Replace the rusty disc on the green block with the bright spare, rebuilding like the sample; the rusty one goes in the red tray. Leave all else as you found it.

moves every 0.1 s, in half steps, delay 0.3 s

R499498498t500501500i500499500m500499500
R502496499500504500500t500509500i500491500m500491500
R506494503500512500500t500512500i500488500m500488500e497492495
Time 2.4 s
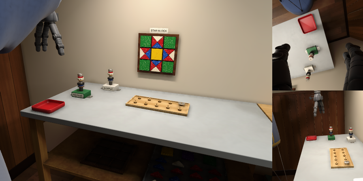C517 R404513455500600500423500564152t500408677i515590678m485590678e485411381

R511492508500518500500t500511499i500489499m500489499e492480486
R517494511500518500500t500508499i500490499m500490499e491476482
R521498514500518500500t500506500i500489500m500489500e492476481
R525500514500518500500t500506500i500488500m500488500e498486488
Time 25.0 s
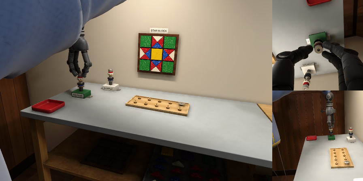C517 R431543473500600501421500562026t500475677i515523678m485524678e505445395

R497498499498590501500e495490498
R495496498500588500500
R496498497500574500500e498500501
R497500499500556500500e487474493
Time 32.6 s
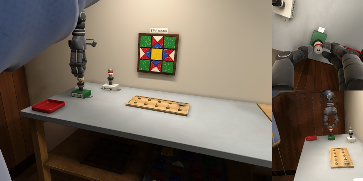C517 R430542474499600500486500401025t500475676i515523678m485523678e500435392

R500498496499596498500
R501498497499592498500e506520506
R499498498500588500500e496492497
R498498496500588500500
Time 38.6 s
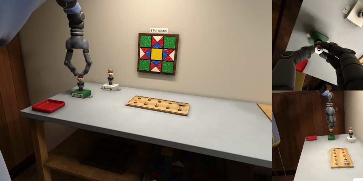C517 R429543473500600500598500520010t500483675i515516677m485515677e477408381

R502496499500426500500e501502502
R502498499500444500500
R500498500501466502500
hold
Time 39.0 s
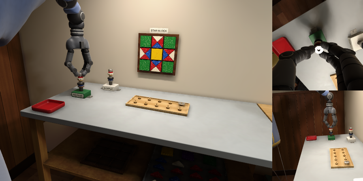C517 R429543472500600500569500573010t500483675i515516677m485515677e476407380

hold
R500496500500504500500t500518492i500486494m500488495
R500496500500506500500t500508497i500494498m500495498
R498496501500512500500t500499500i500501500m500501500
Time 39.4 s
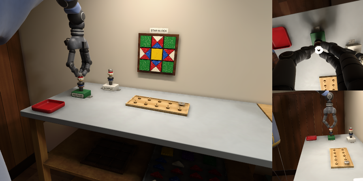C517 R429543472500600500552500586010t500483675i515516677m485515677e476406380

R497496499499520498500t500499500i500502500m500502500
R497498499499534498500t500498500i500503500m500503500
R497498499500552500500t500497500i500504500m500504500
R498498501500576500500
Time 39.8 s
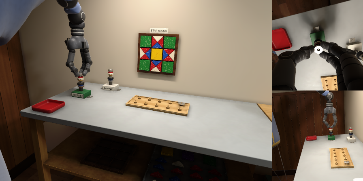C517 R430542473500600500557500582013t500481676i515517677m485516677e477407380

R498498501499596498500t500498499i500503500
R498498501499606498500t500499500m500501500
R498498501501608497500t500498500m500502500
R498498501499606498500i500501501m500502501
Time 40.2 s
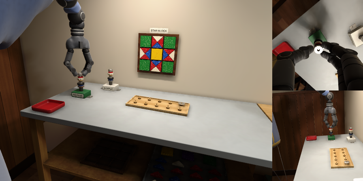C517 R429542473500600499587500550020t500478676i515521677m485520677e481410382

R498498501500606500500m500502501
R500498500500606500500
R500498500499608498500t500499501i500501500m500501500
R500498500499608498500
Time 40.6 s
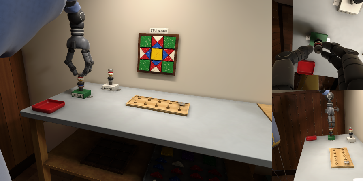C517 R429542473500600499596500473024t500476676i515523678m485522678e489419386

R500498500499608498500
R502498499499606498500
R502498499499602498500e517536514
R502498499499602498500
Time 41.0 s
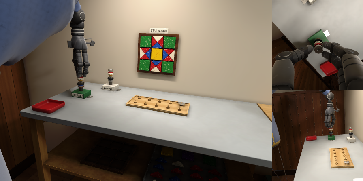C517 R430542474499600500548500412026t500475677i515524678m485523678e496428390

R499498498500602500500
R499498498500602500500
R501498497499602498500e512534509
R501498497499600498500
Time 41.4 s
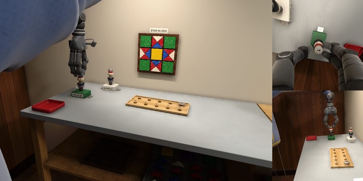C517 R430542474500600500475500403026t500475677i515524678m485523678e501436392

R500498496499592498500
R500498496500590500500e500498500
R498500496500588500500e498490496
R498496496500586500500
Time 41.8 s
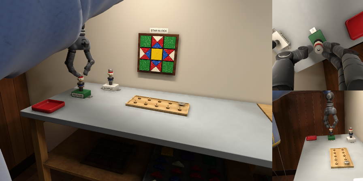C517 R431542473500600500417500445026t500475677i515524678m485523678e504443394

R498498496498586501500e502508504
R501498497498586501500e497494499
R498498496499586498500
R495498496499588498500e502510504
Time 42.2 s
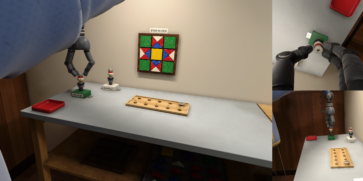C517 R431542473500600501400500506026t500475677i515524678m485524678e505444394

R496498497500588500500e497494499
R499498498500588500500
R496498497500588500500e503516505
R496498497500590500500e496496500
